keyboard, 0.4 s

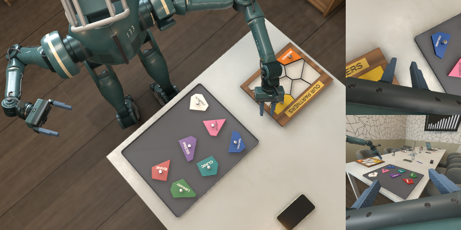R -520 1246 367, 96 7 -27, -24 -28 -93, 110. L 280 1433 438, 1 84 -54, -100 0 -1, 32. Base. Camera 2271, -8 95 29, 100 8 0

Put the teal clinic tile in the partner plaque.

L> a77 s61 k1 e1
